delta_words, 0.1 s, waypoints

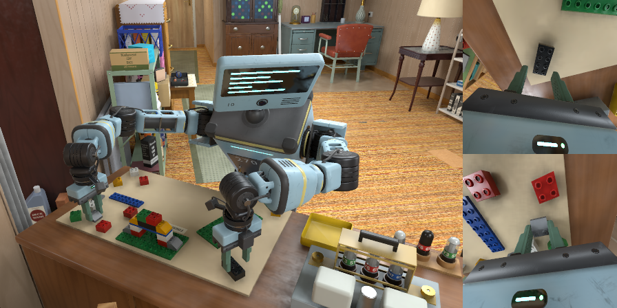R -429 652 853, 1 100 0, -47 0 -88, 30. L 15 622 622, -1 100 1, 82 0 57, 48. Base. Camera 682, 0 46 89, 100 0 0

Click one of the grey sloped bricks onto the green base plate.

R up 11 tipaway 0 close 30 L up 1 tipaway 0 B500501500
